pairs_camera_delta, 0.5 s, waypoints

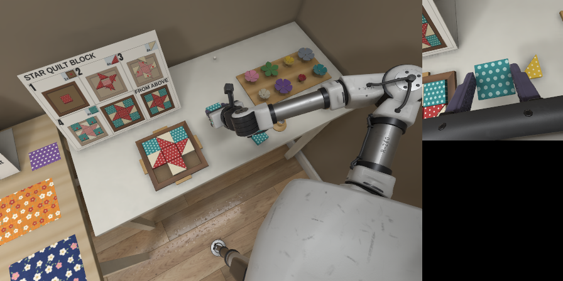R 17 -110 823, -33 -27 90, 89 -42 20, 53. Base. Camera 814, 3 -39 -92

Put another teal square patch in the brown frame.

position x=-69 y=+126 z=-34 rotation rx=-0.1 ry=+0.1 rz=-0.1 grip=-10 | base forward=+0 left=+0 turn_left=+0.0
